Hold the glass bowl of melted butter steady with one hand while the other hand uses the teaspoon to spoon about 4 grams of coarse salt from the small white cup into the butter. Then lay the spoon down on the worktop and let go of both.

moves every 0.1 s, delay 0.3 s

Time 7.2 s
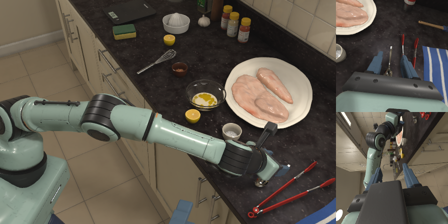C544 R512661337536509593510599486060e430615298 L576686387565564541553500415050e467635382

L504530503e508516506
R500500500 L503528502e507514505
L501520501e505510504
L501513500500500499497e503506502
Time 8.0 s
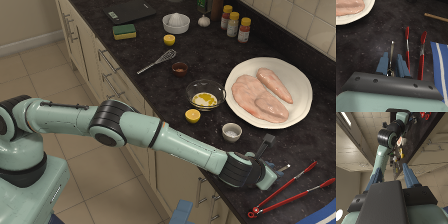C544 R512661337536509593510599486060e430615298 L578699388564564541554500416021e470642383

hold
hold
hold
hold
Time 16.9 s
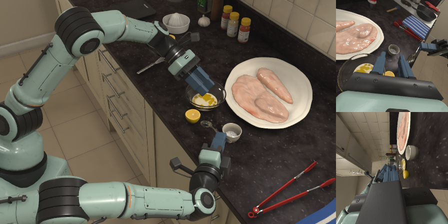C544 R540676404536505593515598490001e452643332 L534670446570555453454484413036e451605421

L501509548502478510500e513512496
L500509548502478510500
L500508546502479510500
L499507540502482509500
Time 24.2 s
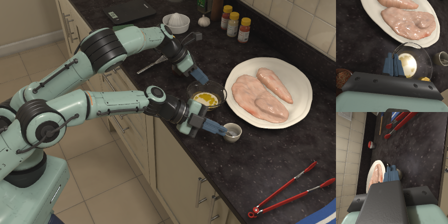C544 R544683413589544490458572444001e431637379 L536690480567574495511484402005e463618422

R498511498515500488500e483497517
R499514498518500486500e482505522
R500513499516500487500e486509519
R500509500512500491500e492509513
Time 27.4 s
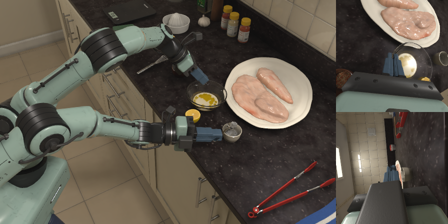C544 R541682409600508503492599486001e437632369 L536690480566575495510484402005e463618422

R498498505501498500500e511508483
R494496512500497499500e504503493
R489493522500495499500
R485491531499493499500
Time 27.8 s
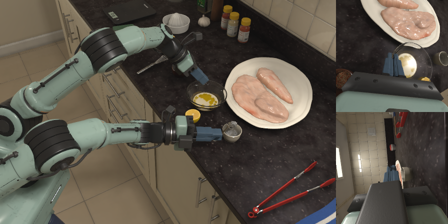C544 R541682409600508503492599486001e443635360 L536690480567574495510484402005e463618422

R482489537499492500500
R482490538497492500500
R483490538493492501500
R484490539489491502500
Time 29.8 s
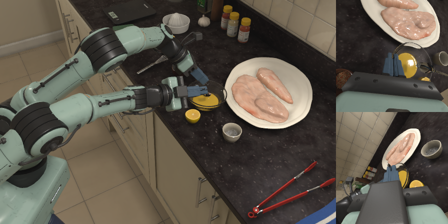C544 R531671446587525542517565426001e435629368 L536690480567574495510484402005e463618422

R504492503492493501500
R509486494497495503500
R515481480503496507500
R522478466508497510500
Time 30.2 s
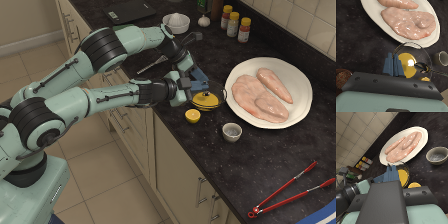C544 R532670450582533547527550418001e433629372 L536690480567574495510484402005e463618422

R528485452511498512500
R532492443512499512500
R534503439512499512500
R534509439512499512500
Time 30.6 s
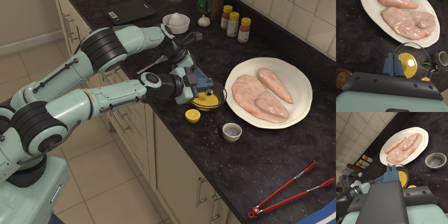C544 R536666446578538551528551419001e436629366 L536690480567574495510484402005e463618422

R534515440512499512500
R531517444512499510500
R525515454510499508500
R518512466507499506500
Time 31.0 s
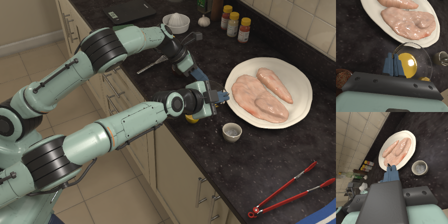C544 R546665428572541556521565427001e447633346 L536690480567574495510484402005e463618422

R510507481
hold
hold
hold
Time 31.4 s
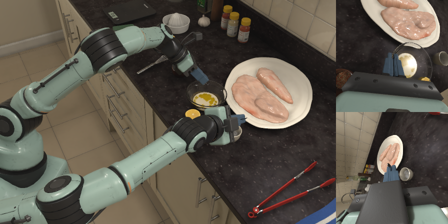C544 R554670412567541562514575435001e453646333 L536690480567575495510484402005e463618422

hold
hold
hold
R500500501
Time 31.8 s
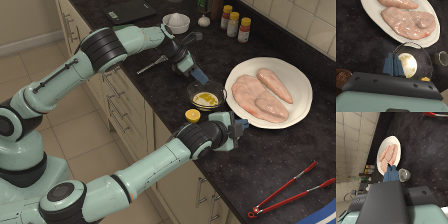C544 R555671410566541563513576436001e454648332 L536690480567575495510484402005e463618422

hold
R500500501
hold
hold
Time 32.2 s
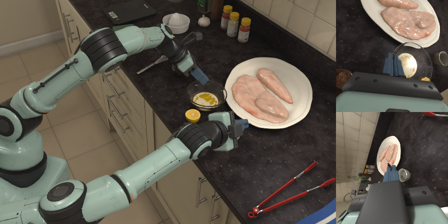C544 R555671410566541563513576436001e454648332 L536690480567574495510484402005e463618422

hold
R500504500
R500509501499500500500
R500518501497500499500
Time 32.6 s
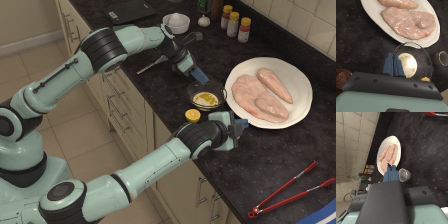C544 R555671410566541563513576436001e454648333 L536690480567574495510484402005e463618422

R500524502495500499500
R500526502495500499500
R500524501
R500521500500500500500
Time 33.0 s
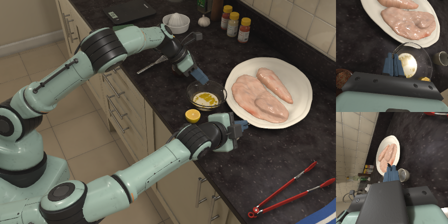C544 R555673410566542562513575435001e454649333 L536690480567574495510484402005e463618422

R500518498505500501500
R501516497512500502500
R501514497518500503500
R501514499521500503500
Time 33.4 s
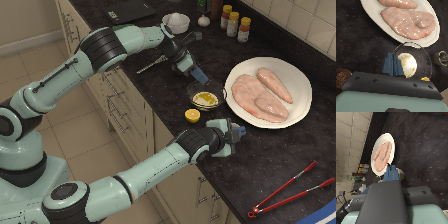C544 R555681411567544560514572432001e454651333 L536690480567574495510484402005e463618422

R500513500521500503500
R500509501516500502500
R500505500511500502500
R500500499509500501500
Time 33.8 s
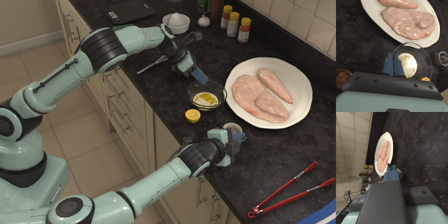C544 R555686410566536566512582444001e455658329 L536690480567574495510484402005e463618422

R501498498510500502500
R500496497514500502500
R501494495517500503500
R501490493518500503500
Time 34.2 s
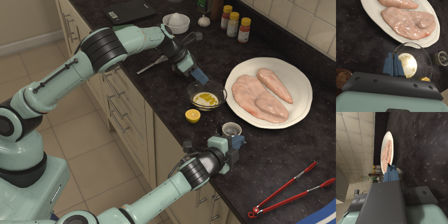C544 R555688410565526571510590457001e456667326 L536690480567574495510484402005e463618422

R502486491518500502500
R502485491514500502500
R501487492509500501500
hold
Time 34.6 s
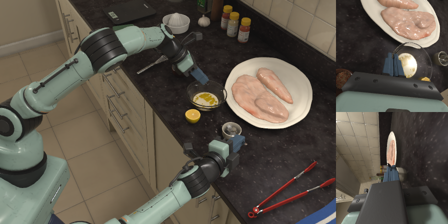C544 R555686409564516575508596472001e455675324 L536690480567574495510484402005e463618422

R500496497502500500500
hold
hold
hold
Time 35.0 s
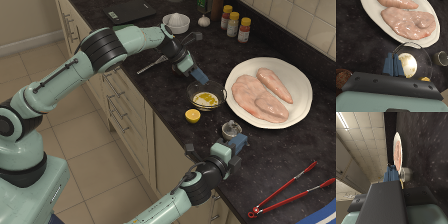C544 R556682407564508576506599484001e454680323 L536690480567574495510484402005e463618422

hold
hold
hold
Re499508504
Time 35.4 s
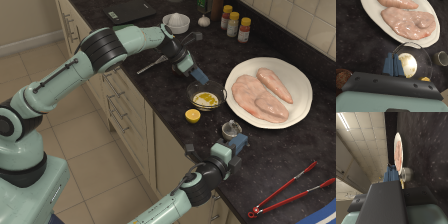C544 R556682406564507576506599485001e454680323 L536690480567574495510484402005e463618422

Re498512506
R500500500e497516507
R501499500e498512507
R500496502497500499500e500501503
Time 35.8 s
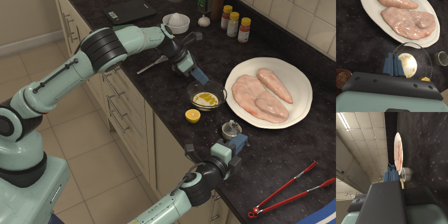C544 R556682406564507576506599485001e454680323 L536690480567574495510484402005e463618422

R499492505493500499500e503487500
R496486510487500498500e506470497
R492482516483501498500e507457497
R487481525484503498500e506450499
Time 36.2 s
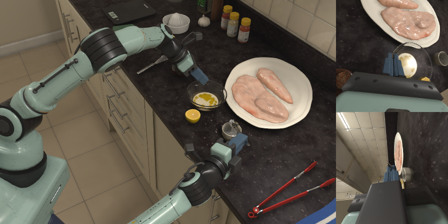C544 R556682407564508576506599485001e453684325 L536690480567575495510484402005e463618422

R482484531488505499500e504455503
R479488533492507499500e502468507
R478490532495508499500e501484510
R478492530496509499500
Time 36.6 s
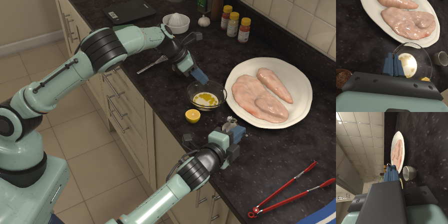C544 R554677411565518574508595470001e455673324 L536690480567574495510484402005e463618422

R476493531496512498500
R472495533495516497500
R469496536494520496500
R469495536493521495500
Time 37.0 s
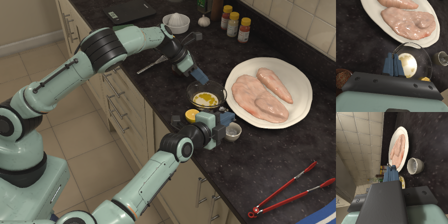C544 R547674421570523567507592461001e456666327 L536690480567574495510484402005e463618422

R472495533491518494500e494499547
R478495529487512493500
R485496525483506493500
R491496522480500493500
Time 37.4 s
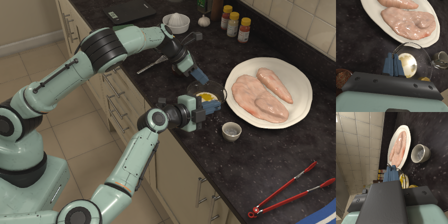C544 R538672432582525551502589454001e455669336 L536690480567574495510484402005e463618422

R495496521478497493500
R496496520477495494500
R496497521476494494500
R495499521476494494500
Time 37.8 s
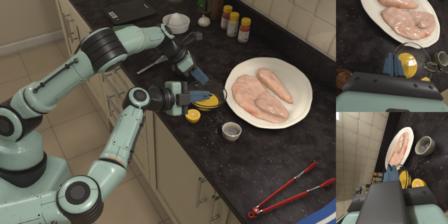C544 R532671441588526539503580441001e453665349 L536690480567574495510484402005e463618422

R496499519478494495500
R498498516482494497500
R500497510487495499500
R501495505492496501500
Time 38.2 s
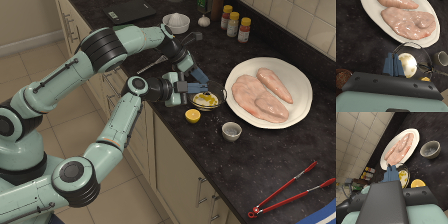C544 R531670447588529537512562423001e450659357 L536690480567574495510484402005e463618422

R502491494499500502500
R502485483507506503500e505496489
R502483472513512504500e509498480
R501486465517515505500e510501475
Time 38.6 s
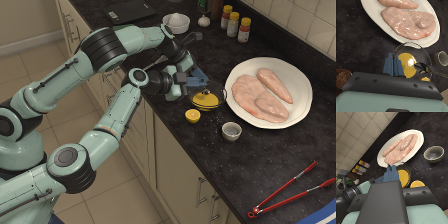C544 R531670451587534537518548414001e448656363 L536690480567574495510484402005e463618422

R502492460518516505500e511504471
R503499456519516505500 L500501500500500500525
R504504453519516505500
R505506450519516505500 L500500500501500500521
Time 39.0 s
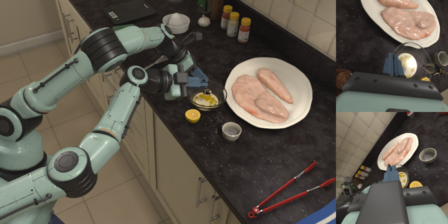C544 R531665445588534532508557418001e450655358 L536690480567574495510484402005e463618422

R506508443518516505500 L500496500
R507510436517515504500e509516453 L499491500500500500510
R508511430515514504500e508519447 L498482499500501500500
R509512426515513504500e505521444 L498473497500501500516
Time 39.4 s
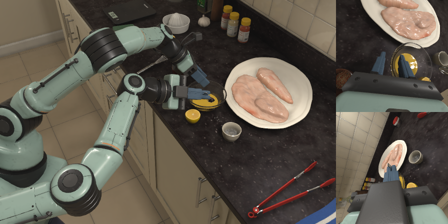C544 R532665431591533523491572431001e453657347 L536690480567574495510484402037e463618422

R510511425514513504500e501519444 L502471486501503500500
R510511425515512504500e498518445 L508475472502506499515
R508510434513511503500e496516453 L515482456503510498500
R506508448510509502500e495513463 L520488445504513497505
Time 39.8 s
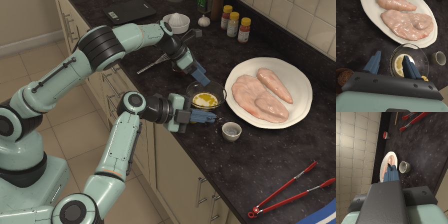C544 R534668410593534515478582448001e456662332 L535686480567574495510484402063e462616422

R504505466506506501500e496509477 L523493438505515497500
R503503482 L524499434505516497504
L524504433505516497500e499500471
L523508433505516497503e501503472
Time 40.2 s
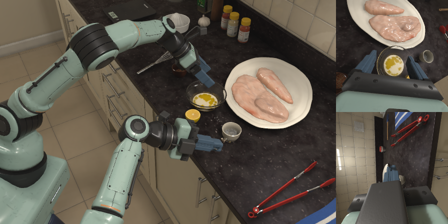C544 R536672388593535509470588463001e455668316 L539679469567574491501487401083e459612416

L523512434505516497500e503506473
L522514435505515497500e503507475
R500501500 L519514442505514497500e503507478
L514512454504511498500e503507482
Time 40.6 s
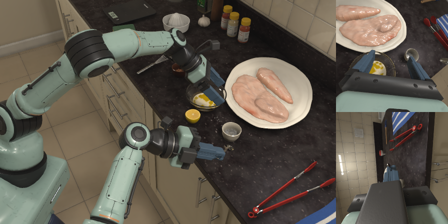C544 R537672384593535507469589467001e454669313 L546679448567572484484493402090e458611407

L509508469502507498500
L505504483501504499500
R500500500
hold
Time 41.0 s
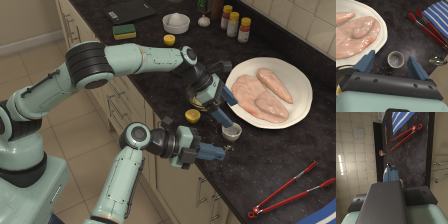C544 R537672384593536507469589467001e454669313 L552684429567571477469499405090e459613400

L500500500
hold
hold
hold
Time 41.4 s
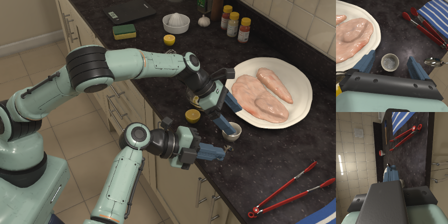C544 R537673384593536507469589467001e454669313 L553685425566571476465500406090e459614398

hold
R500500499
hold
hold
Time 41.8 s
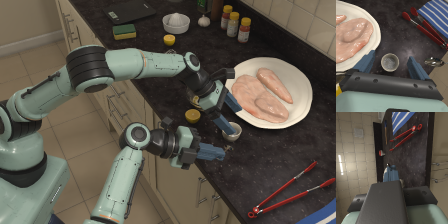C544 R537673384593536507469589467001e454669313 L553685425566571475465500406090e459614398

hold
L500501500500500500497
L501506500
L502512499500500500496
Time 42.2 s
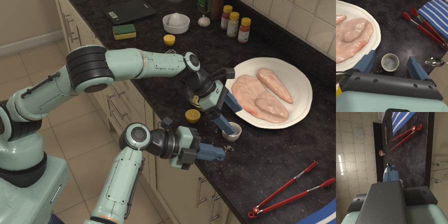C544 R537673384593536507469589467001e454669312 L553685425566571475465500406090e459614398

L503521499
L504527498500500500497
L504530498
L504528498
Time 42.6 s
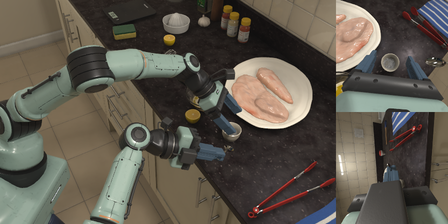C544 R537672383593535507469589467001e454669312 L554686425566571475465500406083e460615398

L503522498e509514498
L503516499
L502509499
R500499500
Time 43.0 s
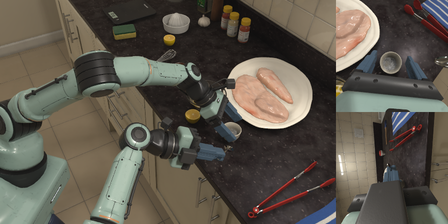C544 R537673384593536507469589467001e454669312 L555695424566571475465500406080e463618399

L500502500
hold
hold
hold
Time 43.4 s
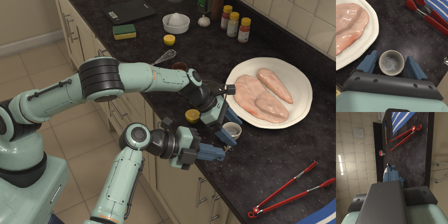C544 R537673383593536507469589467001e454669312 L556699424566571475465500406080e465621398

L500500500500500500468
hold
hold
hold
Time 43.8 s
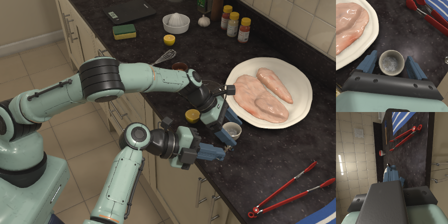C544 R537672384593536507469589467001e454669312 L556699424566571475465500406080e465622398

hold
hold
hold
hold
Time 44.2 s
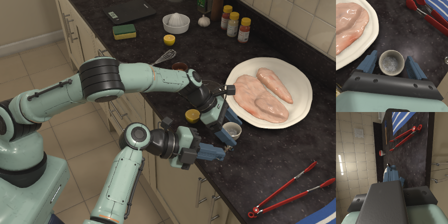C544 R537672384593536507469589467001e454669312 L556699424566571475465500406066e465622398

hold
hold
R501500505 L500495500498499501500
R502500510 L500489500495499501500
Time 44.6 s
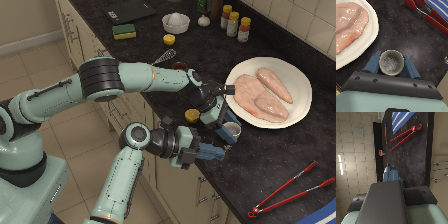C544 R537672384593536507469589467001e454669312 L556699424566571475465500406059e465622398

R503500514 L500481501489498502500
R503500514 L500476501484497502500
R502500511 L500475501479496503500
L500475500476495503500
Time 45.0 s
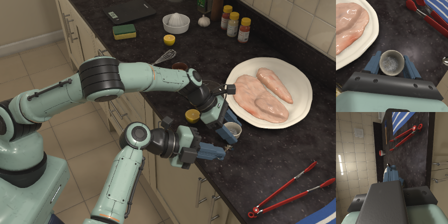C544 R537672385593536507469589467001e454669314 L556698424566571475466498406059e465621399

L500477501475495503500
L500477501475495503500e501499522
L500477501475496503500e501500521
L500477501475496503500e502501520
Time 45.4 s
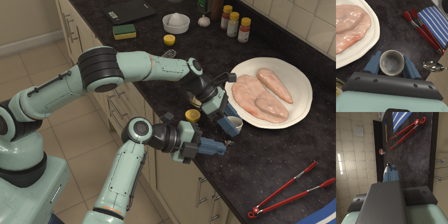C544 R538672388593536507469589466001e455668317 L556691424565567464470479407059e464618405

L500479501474495502500e501502521
L501481501474495502500
L500486501474495501500
L500488500475495501500
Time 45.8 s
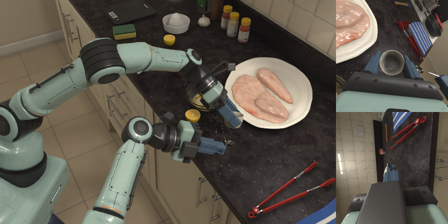C544 R538672389593535507469589466001e455668317 L556683424565557450476453415059e464618412

L500490500475495500500
L500490500475495500500
L500491501474495500500
L500491502474495500500
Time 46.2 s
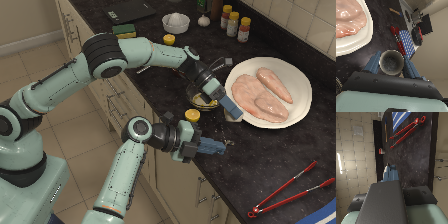C544 R538673388593536507469589466001e455668317 L556678425567543440481431430059e464619418

L500492502474495500500e504509512
L500492502476496499500e504509510
L500494501481497499500e504507507
L500495501487498500500e502504505
